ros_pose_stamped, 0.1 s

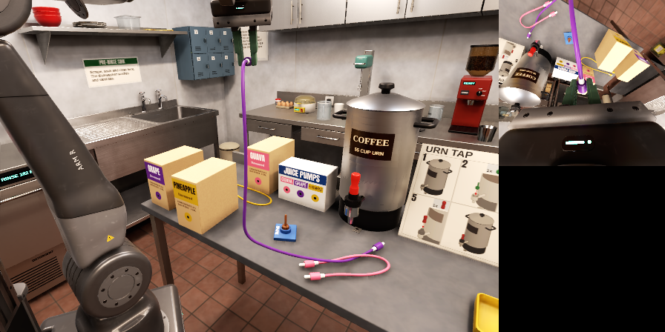R 392 149 1381, 19 34 -92, -88 47 -1, 17. Camera 182 -461 1396, 29 88 -38, 94 -33 -4
pose: {position: {x: 0.3919, y: 0.1490, z: 1.3815}, orientation: {x: -0.504, y: 0.841, z: 0.098, w: 0.170}}
gripper: {position: 0.0174}

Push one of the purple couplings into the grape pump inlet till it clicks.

pose: {position: {x: 0.3924, y: 0.1558, z: 1.3822}, orientation: {x: -0.501, y: 0.842, z: 0.100, w: 0.171}}
gripper: {position: 0.0000}
